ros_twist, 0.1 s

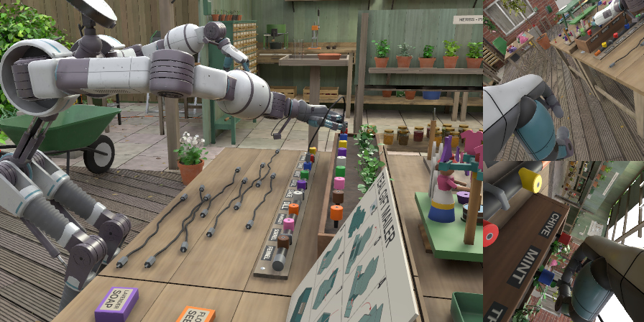R 1027 86 156, 89 -41 -20, 41 91 -1, 0, tips 25 43 134, 27 70 136, 9 55 79. L 541 597 233, -1 0 -100, -98 18 0, 9, tips 24 -37 133, 26 -79 135, 9 -54 93. Base. Camera 1034 -1515 499, -21 94 -28, 98 22 -1

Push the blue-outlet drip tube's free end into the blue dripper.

right_twist: {linear: {x: 0.011, y: 0.002, z: -0.010}, angular: {x: 0.00, y: 0.00, z: 0.00}}
right_gripper: {position: 0.000}
right_thumb: {thumb_x: 0.000, thumb_y: 0.000, thumb_z: 0.000}
right_index: {index_x: 0.000, index_y: 0.000, index_z: 0.000}
right_middle: {middle_x: 0.000, middle_y: 0.000, middle_z: 0.000}
left_twist: {linear: {x: 0.000, y: 0.000, z: 0.000}, angular: {x: 0.00, y: 0.00, z: 0.00}}
left_gripper: {position: 0.009}
left_thumb: {thumb_x: 0.000, thumb_y: 0.000, thumb_z: 0.000}
left_index: {index_x: 0.000, index_y: 0.000, index_z: 0.000}
left_middle: {middle_x: 0.000, middle_y: 0.000, middle_z: 0.000}
cmd_vel: {linear: {x: 0.000, y: 0.000}, angular: {z: 0.00}}
